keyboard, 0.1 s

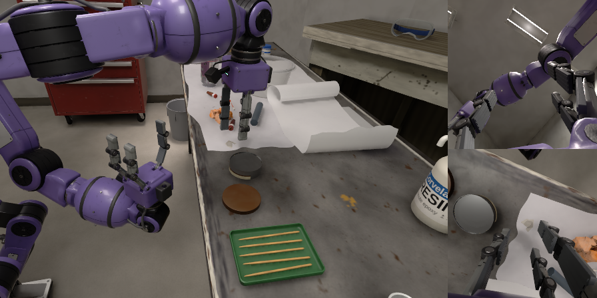R 54 330 584, -1 100 0, -32 0 95, 45. L -156 308 487, 0 -100 0, -57 0 -82, 94. Camera 1169, 3 56 83, 100 -5 0

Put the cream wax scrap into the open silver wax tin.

R> f6 w4 q1 x19
